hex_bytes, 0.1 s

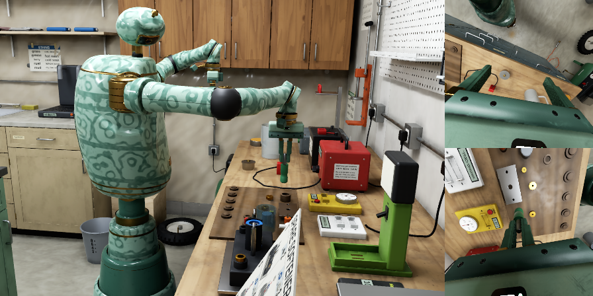R 211 364 1328, 1 100 0, -99 1 10, 11. L -41 233 1830, 0 100 0, -4 0 100, 110. Base. Camera 542, 0 24 97, 100 -1 0

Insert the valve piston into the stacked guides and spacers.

9238417C4800800800EF0800800800800800800000800800800
